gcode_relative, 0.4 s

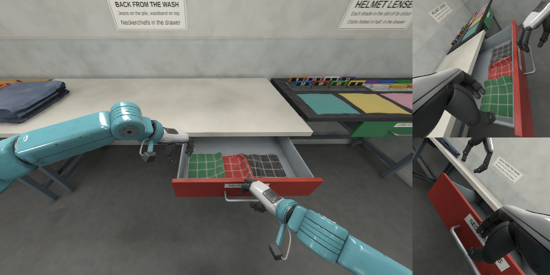R 423 -147 780, 32 15 -93, 84 40 36, 34, tips 15 22 124, 21 71 125, 4 71 125. L 522 87 881, 1 -1 -100, -64 77 -2, 43, tips 15 -18 125, 21 -75 126, 4 -75 126. Base. Head 0 42. Camera 195 0 1266, 74 0 -67, 0 -100 0

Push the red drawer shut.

T1 G91 G1 X-1.2 Y-5.0 Z-13.9 A1.6 B-3.4 C-13.7 S32.9
T1 M100 (thumb) 0.0 0.9 0.0
T2 G91 G1 X-5.1 Y52.1 Z8.2 A-3.4 B-3.5 C13.3 S42.8
